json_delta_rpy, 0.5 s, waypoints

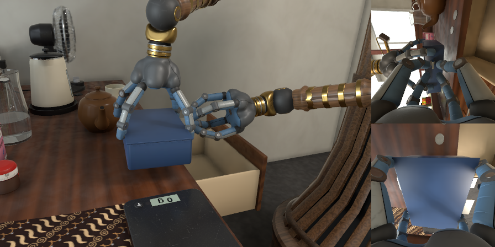R 819 -28 324, 12 1 -99, -64 77 -7, 195, tips 0 -116 172, 111 7 174, 7 111 174, -108 -8 175. L 684 -53 315, 99 -9 -15, -17 -69 -70, 29, tips 0 25 179, 24 0 179, 0 -24 179, -24 0 179. Camera 989 674 611, -33 -87 -36, -94 35 2

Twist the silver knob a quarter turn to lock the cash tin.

{"right": {"position": {"x": 0.1, "y": 0.0, "z": 1.9}, "rotation": {"roll": 0.1, "pitch": 0.1, "yaw": 0.0}, "grip": 0.99, "thumb": {"thumb_x": 2.0, "thumb_y": 23.9, "thumb_z": 6.0}, "index": {"index_x": -37.8, "index_y": -30.5, "index_z": 4.9}, "middle": {"middle_x": -19.8, "middle_y": -37.9, "middle_z": 6.0}, "ring": {"ring_x": 32.9, "ring_y": 30.7, "ring_z": 3.0}}, "left": {"position": {"x": 7.7, "y": 0.3, "z": -1.9}, "rotation": {"roll": -0.5, "pitch": -0.8, "yaw": 0.0}, "thumb": {"thumb_x": 0.0, "thumb_y": 0.5, "thumb_z": 0.4}, "index": {"index_x": 0.7, "index_y": -0.1, "index_z": 0.5}, "middle": {"middle_x": 0.0, "middle_y": -0.2, "middle_z": 0.5}, "ring": {"ring_x": -0.6, "ring_y": 0.2, "ring_z": 0.4}}}
